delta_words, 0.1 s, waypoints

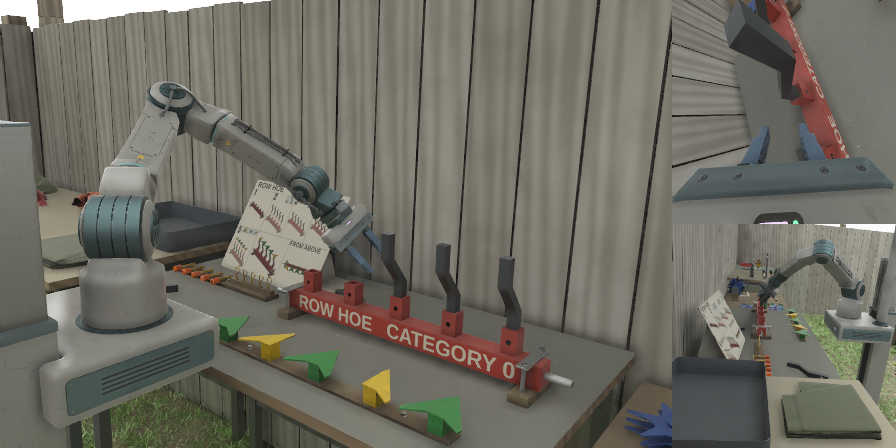R 95 365 1277, 67 74 -1, -67 59 -44, 41. Base. Camera 552, 0 22 98, 100 -2 0

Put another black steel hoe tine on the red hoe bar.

R right 3 down 13 away 35 tipaway 5 cw 1 tipleft 8 open 1
